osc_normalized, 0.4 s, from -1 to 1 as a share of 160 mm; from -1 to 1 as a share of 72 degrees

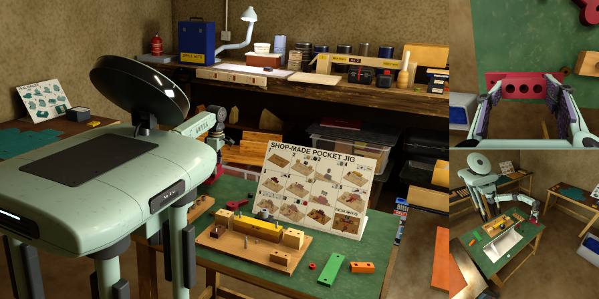R 863 202 936, 1 0 -100, -99 -12 -1, 71. Base. Camera -629 -658 1691, 82 45 -36, 49 -87 2

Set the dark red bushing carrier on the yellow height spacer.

[-0.308, -0.373, 0.178, -0.003, 0.000, 0.228, -0.03, 0.000, 0.000, 0.000]
